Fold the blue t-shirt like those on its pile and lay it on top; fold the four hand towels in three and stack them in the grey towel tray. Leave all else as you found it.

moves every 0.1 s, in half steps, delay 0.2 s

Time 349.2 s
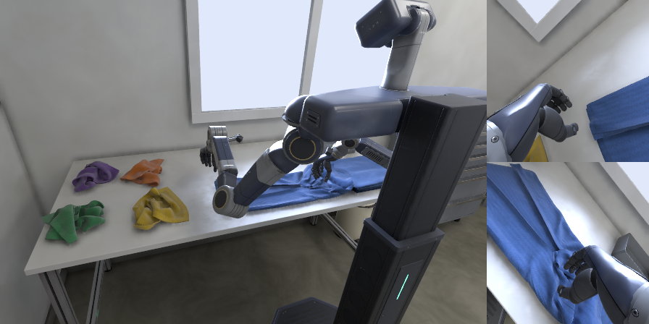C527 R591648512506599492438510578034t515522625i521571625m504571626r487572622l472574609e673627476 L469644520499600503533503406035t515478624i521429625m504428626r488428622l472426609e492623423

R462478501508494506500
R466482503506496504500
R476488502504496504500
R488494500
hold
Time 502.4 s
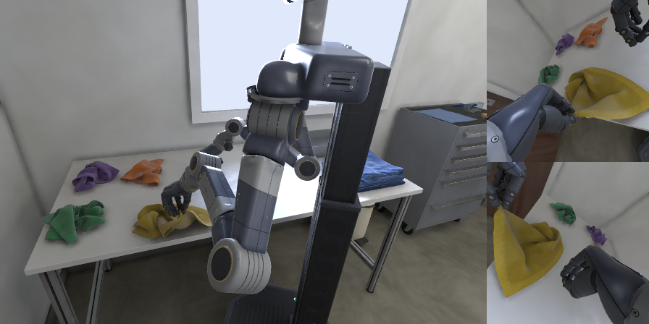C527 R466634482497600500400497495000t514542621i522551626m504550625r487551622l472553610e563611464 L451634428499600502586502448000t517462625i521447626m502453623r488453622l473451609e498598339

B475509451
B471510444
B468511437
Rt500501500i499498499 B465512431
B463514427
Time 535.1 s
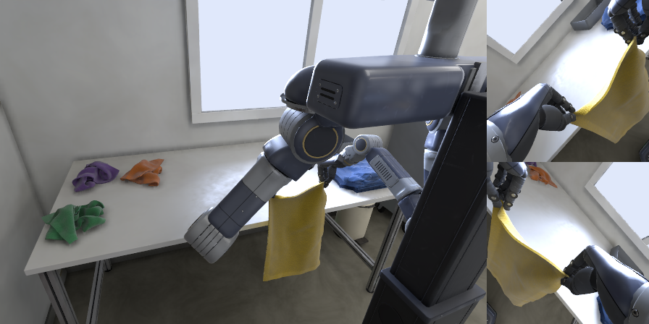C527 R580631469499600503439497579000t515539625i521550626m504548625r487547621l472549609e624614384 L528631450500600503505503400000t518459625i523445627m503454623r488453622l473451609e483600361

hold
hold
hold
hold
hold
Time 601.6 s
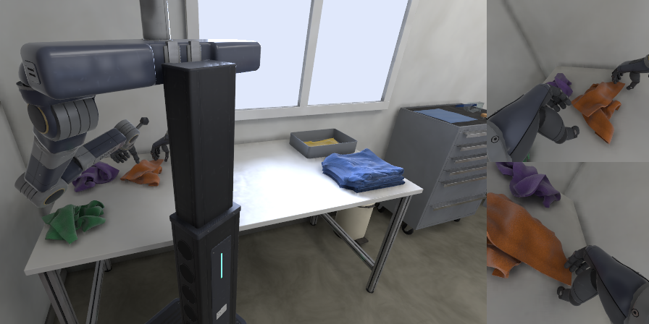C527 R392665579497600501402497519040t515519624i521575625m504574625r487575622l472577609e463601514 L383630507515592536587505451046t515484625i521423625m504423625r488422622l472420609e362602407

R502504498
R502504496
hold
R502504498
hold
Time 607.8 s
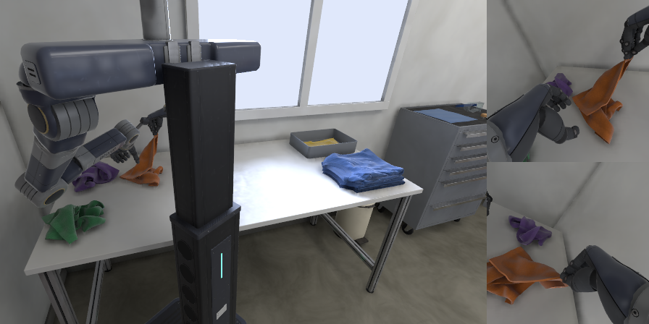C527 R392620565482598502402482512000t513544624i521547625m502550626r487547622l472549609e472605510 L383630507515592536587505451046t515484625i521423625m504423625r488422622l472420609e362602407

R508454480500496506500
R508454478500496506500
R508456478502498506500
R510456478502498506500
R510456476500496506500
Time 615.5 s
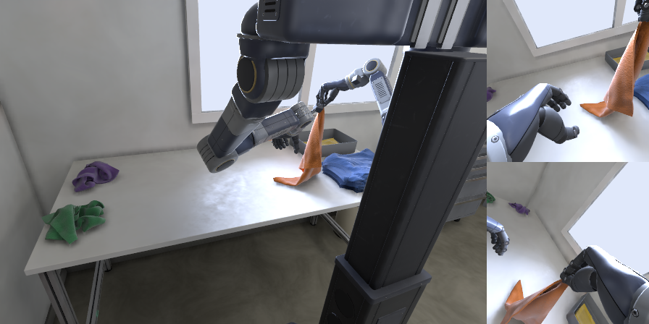C527 R583572529475596516420470552000t513544624i521547625m504551627r487547622l472549609e629580453 L548606494531592524552505415046t515484625i521423625m504423625r488422622l472420609e481577417

hold
hold
hold
hold
R496498498
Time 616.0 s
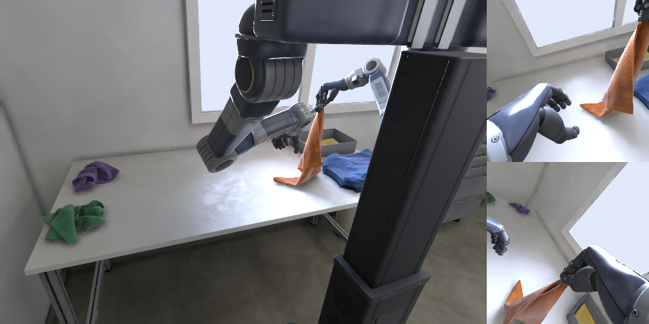C527 R583571529475595516420470552000t513544624i521547625m504551627r487547622l472549609e629580452 L549605494531592524552505415046t515484625i521423625m504423625r488422622l472420609e481577417

hold
hold
hold
hold
hold
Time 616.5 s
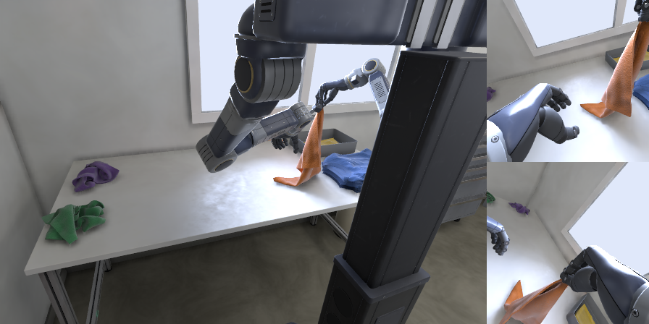C527 R583571529475596516420470552000t513544624i521547625m504551627r487547622l472549609e629580452 L548605494531592524552505415046t515484625i521423625m504423625r488422622l472420609e481577417

hold
hold
hold
hold
hold
hold
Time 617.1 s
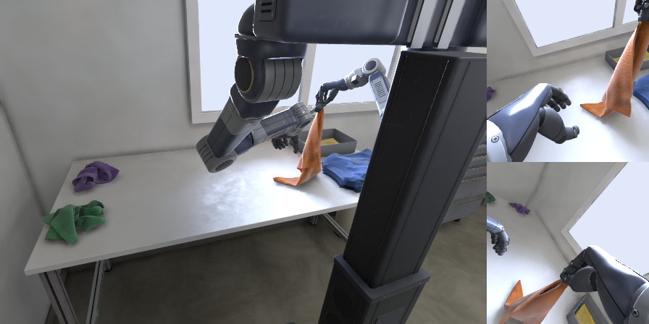C527 R583571529475596516420470552000t513544624i521547625m504551627r487547622l472549609e629580452 L548605494531592524552505415046t515484625i521423625m504423625r488422622l472420609e481577417

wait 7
R494496496500504500500 L490498492500498498500
R488492494500508500500 L478498486502494498500
R482488490502512500500 L466496481502492498500
R478486488502514502500 L458496477502490496500
R474482488502516502500 L454498475502488494500e483514454
R474482490502518502500 L452496475502486494500e483512454
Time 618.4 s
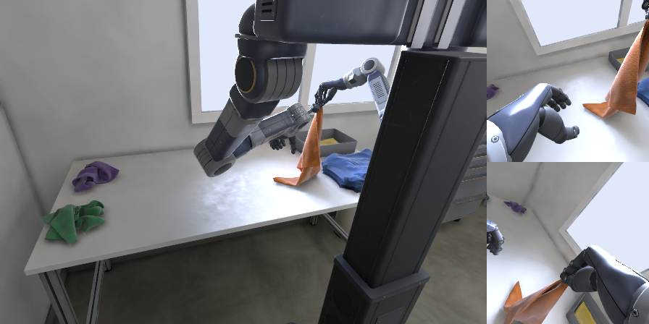C527 R580570528476595518424470557000t513544624i521547625m504551627r487547622l472549609e628581451 L543605492532591526556505417046t515484625i521423625m504423625r488422622l472420609e479580410

R474484490502520500500 L454496475502486496500e487512452
R474486490502520500500 L456496473502486496500e491512450
R472484488502518502500 L460496475502486496500e493510452
R472486488502518502500 L462496475502486494500e493508456
R474486490502518502500 L464496477502488494500
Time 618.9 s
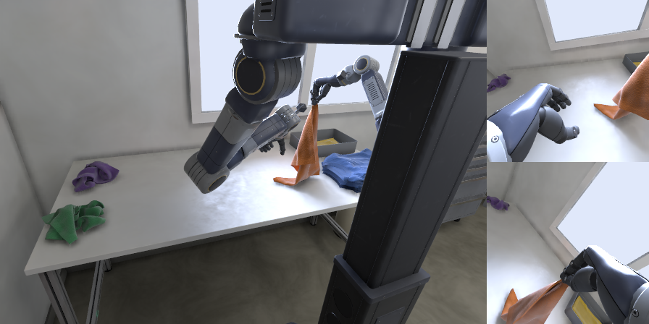C527 R573566527478595524435468569000t513544624i521547624m504551627r487547622l472549609e624582450 L531604485532589533566503425046t515484625i521423625m504423625r488422622l472420609e476584396

R474486490502518502500 L466498477502488496500
R472488490502518500500 L468498479502486496500
R472488490502518500500 L472496478502486494500
R474488490502518502500 L476496478502486494500
R474490488502520502500 L478496480502488496500
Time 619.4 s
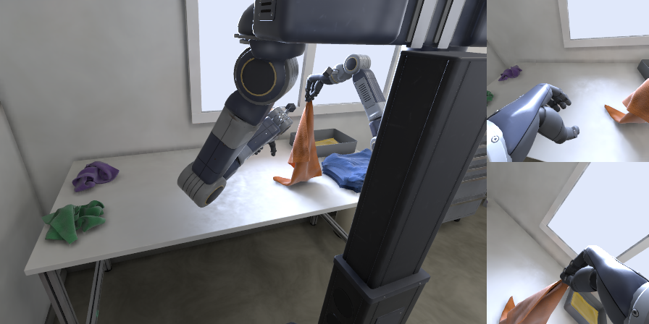C527 R566563525482594528449466579000t513544624i521547624m504551627r487547622l472549609e620583452 L521603480532586539575501434046t515484625i521423625m504423625r488422622l472420609e474584386

R474492488502520500500 L480498482504488498500
R474490490502518500500 L482498482506488498500
R474490490502518500500 L484496482506488496500
R474492490502518500500 L484496480506488496500
R474490490502520500500 L486496480506488496500
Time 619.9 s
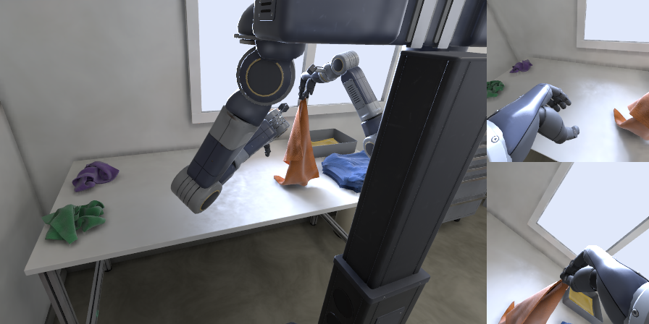C527 R559560523486593533464464586000t513544624i521546624m504551627r487547622l472549609e615582454 L516602475531583546583501444046t515484625i521423625m504423625r488422622l472420609e471583380

R472490490502520500500 L486498480506488498500
R472492490502518500500 L488498482506488498500
R474494490500518500500t508539475i496477487 L488496482506488496500
R474494490500518500500 L490496482506488496500
R474494490502518500500m502482489 L492498482506488498500
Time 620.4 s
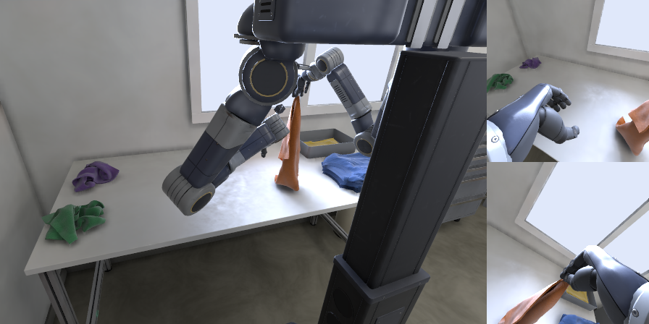C527 R551558521492593536480463591000t513548623i522547625m504552628r487547622l472549609e607579460 L512601471528579554589501454046t515484625i521423625m504423625r488422622l472420609e468581376

R474494490502520500500 L496498484506488498500
R474494490502520500500 L496496484506488496500
R476494492502518500500t509537476e470480522 L500496486506488496500
R478496492500516500500 L500498488506490498500
R484496492500512500500 L502498490504492498500
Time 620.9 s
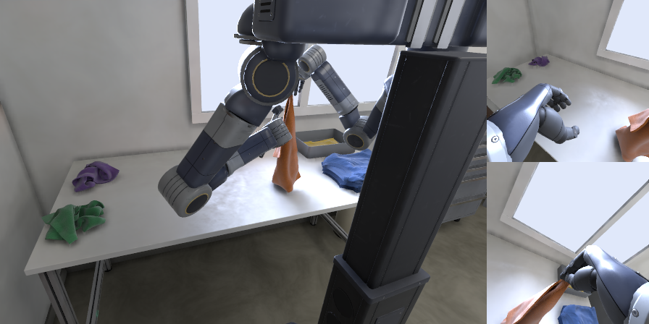C527 R544557519499592538497462592000t512549623i521546624m503553628r487547622l472549609e599575465 L509600467523575562593500464046t515484625i521423625m504423625r488422622l472420609e468581374

R488496494500508500500 L502498492502494500500
R494498496
hold
hold
hold
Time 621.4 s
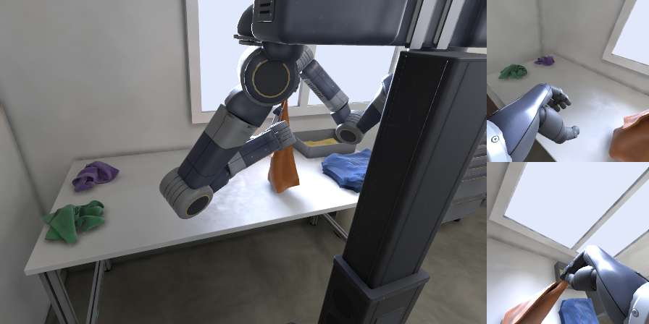C527 R540556518502592539505461592000t512549622i521546624m503553628r487547622l472549609e595573466 L509600466521573565595500470046t515484625i521423625m504423625r488422622l472420609e468581374

hold
R504498498 L502500498
R506500498 L504500500
hold
Rt502492502i500504501m501499498r500504500l500502500
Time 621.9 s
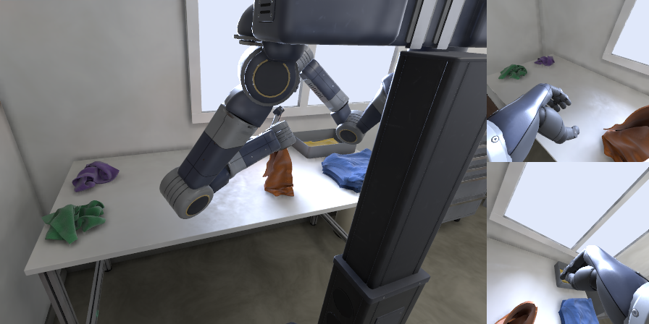C527 R540556518502592539505461592000t512551622i521545624m503551627r487547622l472549609e595573466 L509600466521573565595500469046t515484625i521423625m504423625r488422622l472420609e469582374

Ri500505501l500504500
hold
Rt506525487i498486493m501490494
Rt506526485i498485493m501489494
Rt505516492i500491497m501492496
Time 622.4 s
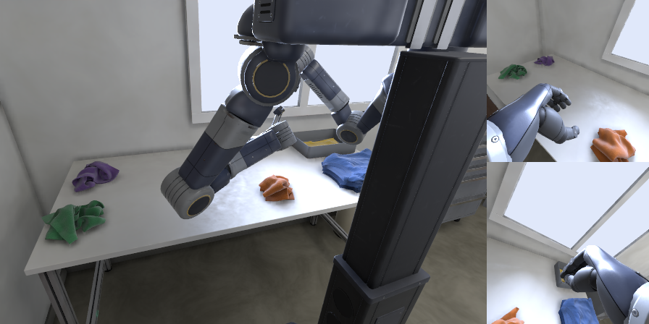C527 R541557518502592538505461592000t512549622i521548624m503552627r487550622l472552609e595573466 L510600466521573565595500469046t515484625i521423625m504423625r488422622l472420609e469582374

Rt503504498i502498500m502495498
Rt502496501i501502501m502497499
Rt500492501i500504501m501499499
Rt500494501
Rt500497500m500498499
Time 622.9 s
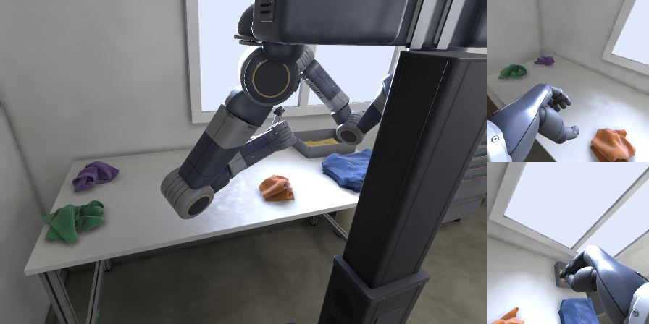C527 R541557518502592538505461592000t512549621i523548625m503552627r487551622l472553609e595573466 L510600466521573565595500469046t515484625i521423625m504423625r488422622l472420609e469582374

Ri501503501
R506500500t500496501i502506502m500501500r500502500l500502501 L500500500
R512504502498496500500t500485502i502515504m499510501r500509501l499510502 L498498504498506502500
R522510506496492500500t500472502i503524504m498520501r500520501l499519501 L498498508494512504500
R530516510496488500500t501471502i501525502m500525501r500523500l500518500 L498498512490516506500
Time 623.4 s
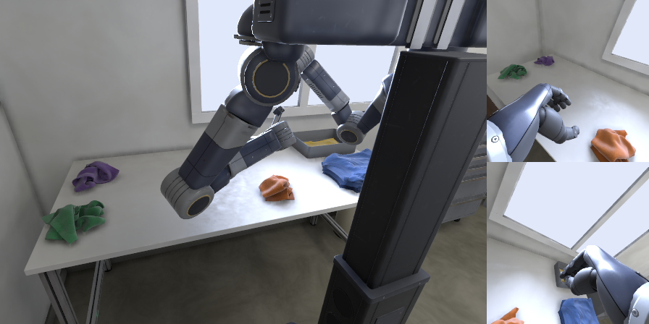C527 R542557518502593538504462592000t512543621i524552626m503555626r487554622l472556610e596574466 L509600467521574564595501468046t515484625i521423625m504423625r488422622l472420609e468581374

R536522511494486498500i499519499m501516499r501515499l501512499 L498498516488520508500
R540526511492484498500t501492500i499512498m502507498r500509499l501510499 L498498520488524508500
R540526511492484500500t501498500i498508497 L498498522488524510500
R538526511494484500500t501500500i499502498 L498498522486524510500
R538528509492484498500i499500499 L500500522486524510500
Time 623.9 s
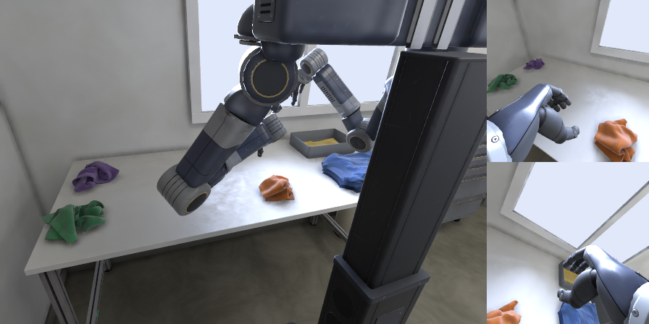C527 R551563522498595532491468594048t513515623i523578627m503578626r487578622l472579609e606579460 L508601471527582551587503450046t515484625i521423625m504423625r488422622l472420609e466580376

R536528509492482498500 L500500522488524510500
R534530509492482500500t501501501i499499500 L500500524488522510500
R532530507492484500500i499499499m501499500 L502500524486522510500
R530530506492484498500t501501501 L502500524486524508500
R530532508492484498500 L502500524488524508500
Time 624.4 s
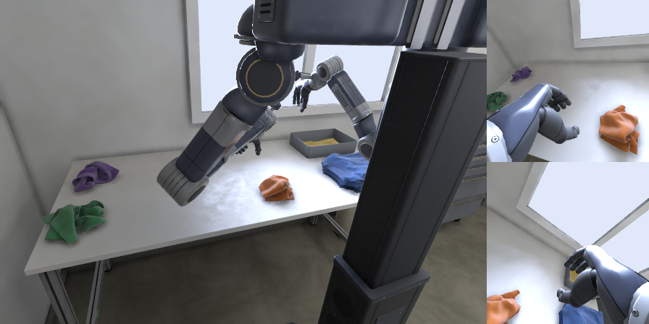C527 R560572525494597524475475594047t514516624i522577626m504578625r487578622l472580609e613584453 L508601478528590533573502432046t515484625i521423625m504423625r488422622l472420609e464579385

R528532506494484498500e522504482 L502500526488524510500
R524534504494486498500 L506500526492524512500
R524534504492488498500 L508500526494524514500
R524534502492488496500 L510502526496524514500
R524536502494488496500 L512502528496524514500
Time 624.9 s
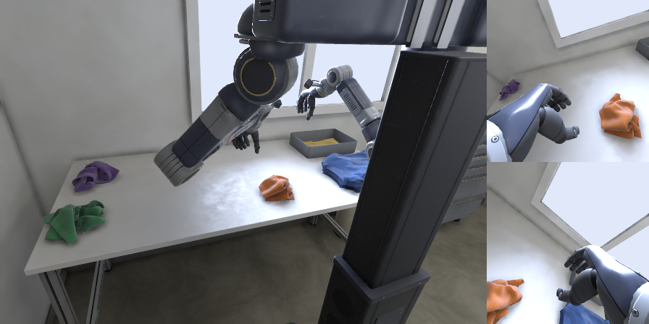C527 R567581526493598516461483591046t515516625i521577625m504577625r487578622l472580609e618585448 L509602485524596517555501416046t515484625i521423625m504423625r488422622l472420609e460573397

R522538502494488496500 L514504528494524514500
R522536500492488496500 L516504530494526514500
R520538498492486496500 L518504530496526512500e495468548
R518540498492486496500 L521504532496524512500
R518540496494488494500 L521504532496524514500
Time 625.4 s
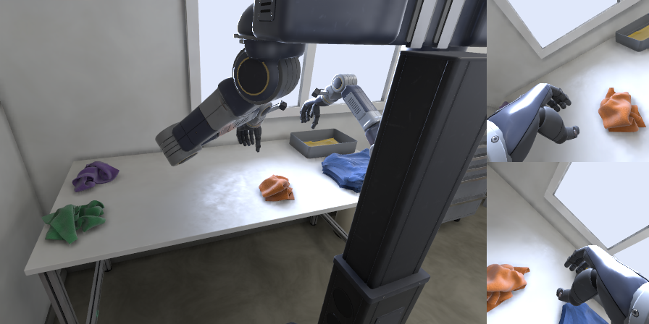C527 R573592527496600508450491586046t515516625i521577625m504577625r487578622l472580609e620586444 L513603493514599507533502405046t515484625i521423625m504423625r488422622l472420609e458565410

R518538496494488496500 L523502532496524514500
R516538494494488496500 L522502530496522512500
R512532494494490496500 L520504526498520510500
R508526494496494498500 L514504518498514508500
R504516496498496498500 L508500510498510506500
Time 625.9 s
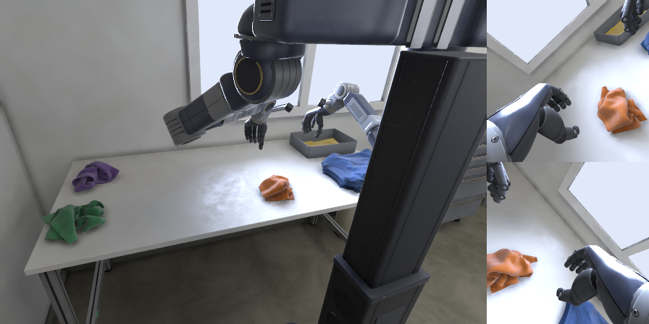C527 R577603526499600502440498580046t515516625i521577625m504577625r487578622l472580609e620587442 L519605502503600501511501401046t515484625i521423625m504423625r488422622l472420609e461559422

L504498504
hold
hold
L500500496
hold
hold
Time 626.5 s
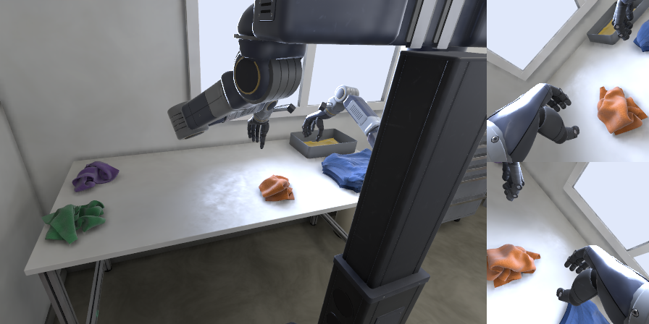C527 R578605526500600501439500579046t515516625i521577625m504577625r487578622l472580609e620587441 L520605504500600500507500400046t515484625i521423625m504423625r488422622l472420609e462557424

L498500496
hold
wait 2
R500502496 L500502496
R500512498e504510504 L500514496e498508502
R500528498e504528506 L500528498e498524504
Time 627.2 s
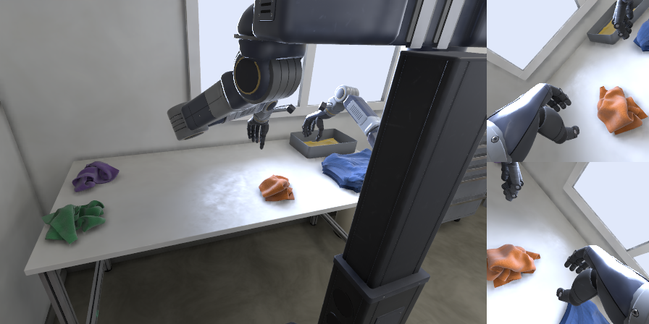C527 R578605526500600501439500579046t515516625i521577625m504577625r487578622l472580609e620588441 L519605503500600500507500400046t515484625i521423625m504423625r488422622l472420609e462558424

R500540498e502540504 L500540498e500540502
R498550498e498542500 L500550498e502546500
R500548498e498542500 L500550498e502546498
R500544496e500542502 L500544498e502544500
R500540496e500540504 L500540498e500542502
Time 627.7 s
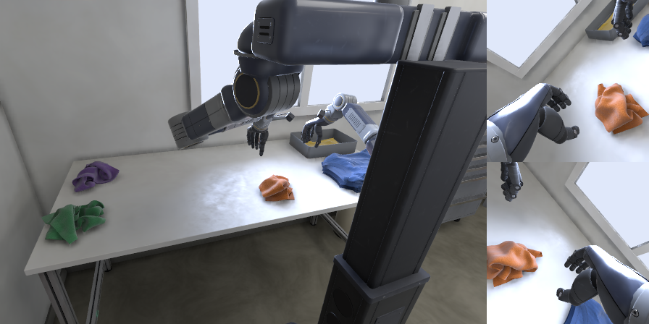C527 R578616526500600501439500579046t515516625i521577625m504577625r487578622l472580609e620598441 L519616503500600500507500400046t515484625i521423625m504423625r488422622l472420609e462568424

R500538498e500540504 L500538498e500540502
R500538498e500540504 L500538498e500540502
R500538498e502540506 L500536498e500540502
R500528498e502538510 L500528498e498536504
R500512498e502522508 L500512498
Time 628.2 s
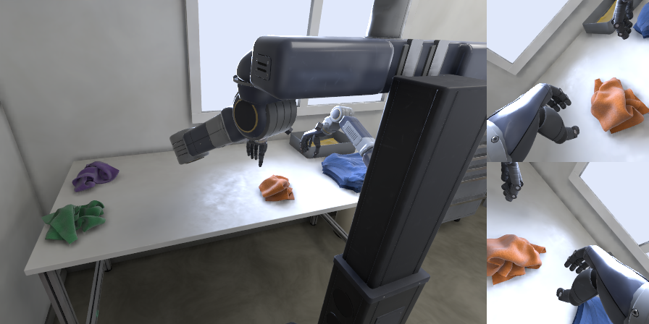C527 R578627526500600501439500579046t515516625i521577625m504577625r487578622l472580609e621609441 L519628503500600500507500400046t515484625i521423625m504423625r488422622l472420609e462579424

hold
hold
hold
hold
R490502508500494500500t500503500i500498500m500497500r500497500l500498500
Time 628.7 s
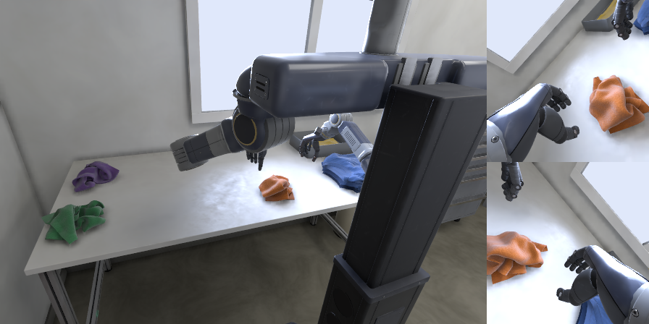C527 R578630526500600501439500579046t515516625i521577625m504577625r487578622l472580609e621612442 L519630503500600500507500400046t515484625i521423625m504423625r488422622l472420609e461582424

R480504518500488500500t501505499m500498499l500497500
R470508528500484502500t502518497i499492499m500495499
R463512535500480502500t500505499i500497500m500498500
R457516537500476500500t499496501i500501501m500500501
R455520535502474500500i500503501
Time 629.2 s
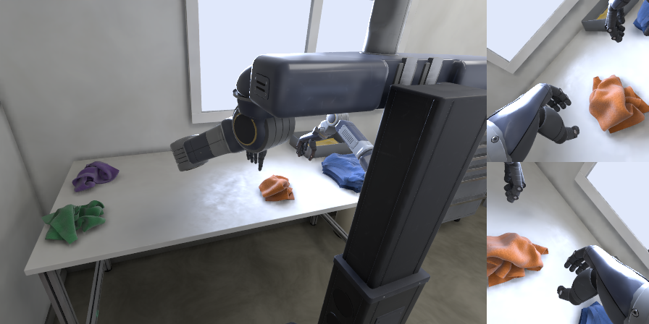C527 R573632531500600500431499573030t516527623i521572625m504573625r487576622l472577609e621609449 L519630503500600500507500400046t515484625i521423625m504423625r488422622l472420609e461582424

R454524529502472502500
R456526525502472502500t500498500 L500500496
R458528519502474502500
R458528513502474502500
R456532507500478502500
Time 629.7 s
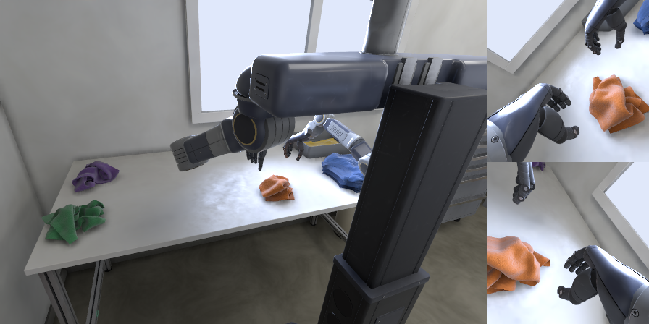C527 R560638540499600501415499553039t514520624i521574626m504574626r487575622l472577609e618602461 L519630503500600500507500400046t515484625i521423625m504423625r488422622l472420609e461582424

R456536501500482502500
R456542497500484500500
R458544497502484500500
R468548495502486500500
R480550494500488500500
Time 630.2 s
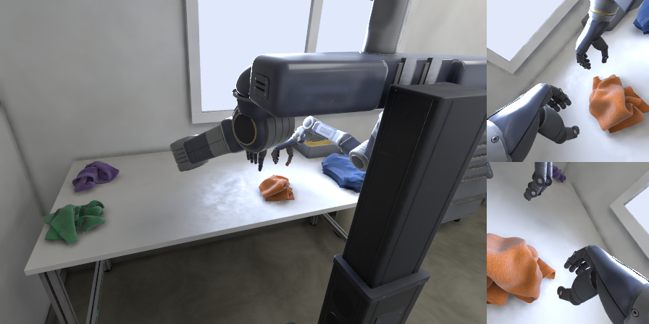C527 R548649541498600500406499535039t515520624i521574626m504574626r487575622l472577609e610598467 L519630503500600500507500400046t515484625i521423625m504423625r488422622l472420609e461582424

R490550494
R498548494
R500540494
R502530496502500500500
R500514496
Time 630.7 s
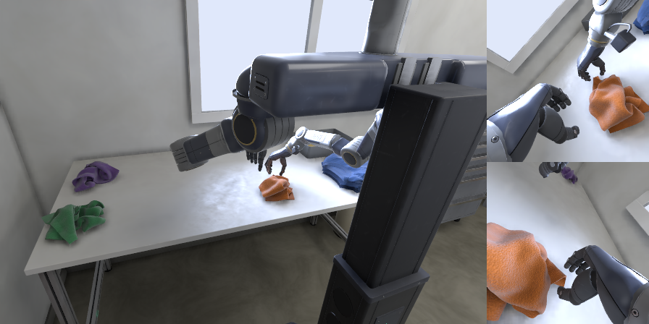C527 R544663541498600500404499529039t515520624i521574626m504574626r487575622l472577609e605597469 L519630503500600500507500400046t515484625i521423625m504423625r488422622l472420609e461582424

R500502496
hold
hold
hold
R502500498
R502502498
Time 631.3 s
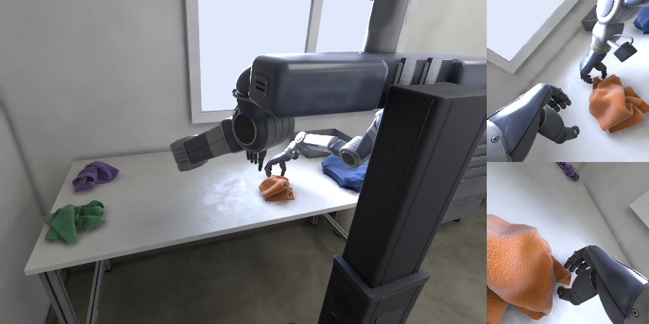C527 R544666540499600500404498528039t515520624i521574626m504574626r487575622l472577609e604597468 L519630503500600500507500400046t515484625i521423625m504423625r488422622l472420609e461582424

R500502498
R500502496
hold
hold
R500500498
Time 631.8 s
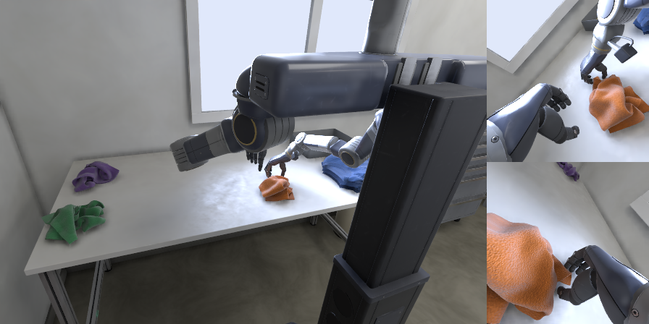C527 R544667540498600500404498529039t515520624i521574626m504574626r487575622l472577609e604597468 L519630503500600500507500400046t515484625i521423625m504423625r488422622l472420609e461582424

R500502498
hold
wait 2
Rt500505500i500494500m500494500r500495500l500495500
hold
Ri500494500m500494500r500494500l500495500
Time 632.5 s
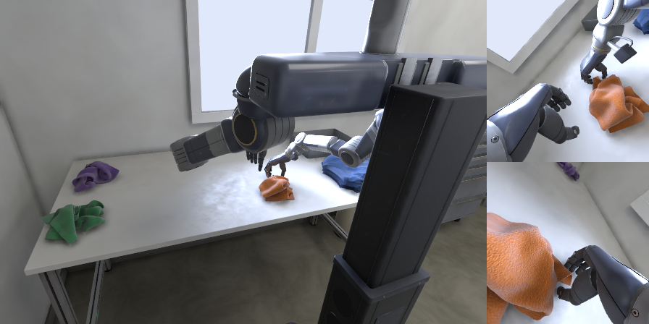C527 R544667540499600500404499529038t515519624i521573626m504573626r487574622l472576609e603597469 L519630503500600500507500400046t515484625i521423625m504423625r488422622l472420609e461582424

Rt500505500i500494500m500494500r500494500l500495500
Rt500505500i500494500m500494500r500494500l500495500
Rt500505500i500493500m500494500r500494500l500495500
Rt500506500i500493500m500494500r500494500l500494500
Rt500506500i500493500m500494500r500494500l500494500
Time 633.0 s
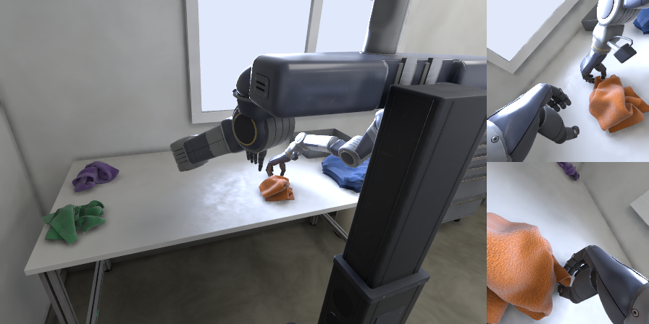C527 R544667541499600500404499529023t515524625i521562626m504562626r487564622l472567609e603597469 L519630503500600500507500400046t515484625i521423625m504423625r488422622l472420609e461582424

Rt500507499i500493499m500494499r500494500l501494500
R500504496t500507499i500493499m500494499r500494500l501494500
Rt500507500i500493500m500495500r500494500l500494500
R500502496i500494499m500496500r500494500l500494500
Rt500508499i500493498m500495500r500494500l500494500
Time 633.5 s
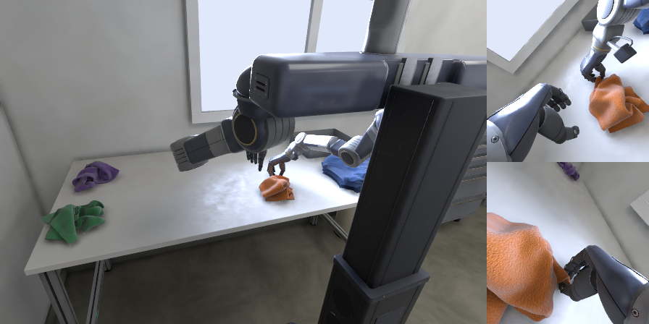C527 R544667541499600500404499529009t515529625i521554626m504553625r487555622l473557609e603597469 L519630503500600500507500400046t515484625i521423625m504423625r488422622l472420609e461582424

Rt500510499m500495500r500494499l500494500
Rt501512497m500498499
Rt503529489i498486494m500494496
Rt505544478i497477489m501489493
R500504496t506545475i497475487m501487493l500499500
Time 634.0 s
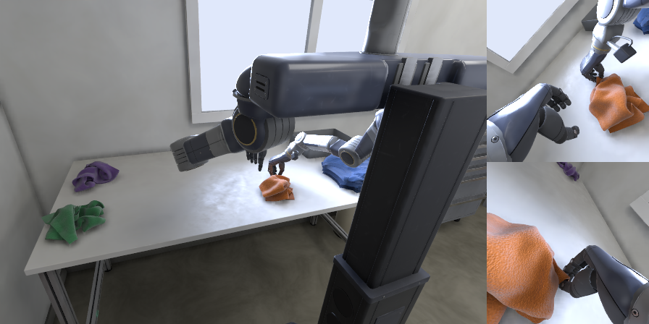C527 R544667541499600500404499529001t515535625i521551625m504550625r487547621l472550610e603597469 L519630503500600500507500400046t515484625i521423625m504423625r488422622l472420609e461582424

hold
hold
Rt506543475i497473486m501486492
hold
Rm502486492
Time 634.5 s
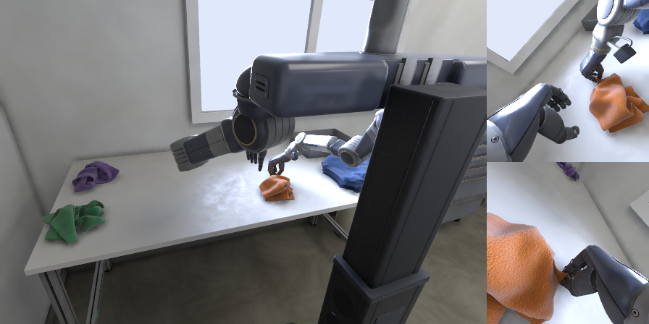C527 R544667541498600501404498529000t516539624i521552626m503550626r487547621l472549610e603596469 L519630503500600500507500400046t515484625i521423625m504423625r488422622l472420609e461582424

Rt506541475i497472485
R500504496
hold
hold
hold
R500504496
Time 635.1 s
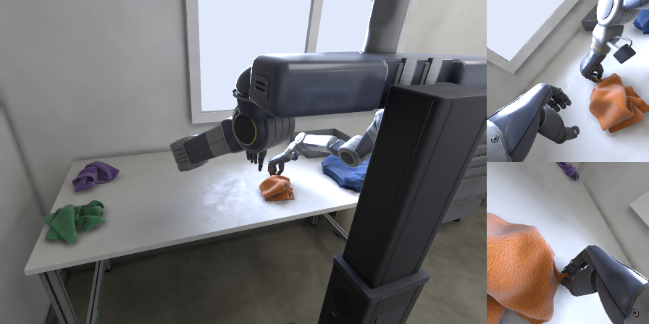C527 R544667541498600500404498529000t516539624i521552626m504549626r487547621l472549610e603596469 L519630503500600500507500400046t515484625i521423625m504423625r488422622l472420609e461582424

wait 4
R500506496
R500504496
hold
hold
hold
R500494496500500502500 L498500496500498498500
R500482496500502502500 L494500492500498496500
R502466496500504502500 L488500488502498492500
R502454494502506502500 L486500484502496490500
R500446494502508504500 L486502480502496490500
R500444496502508504500 L486502480502496490500
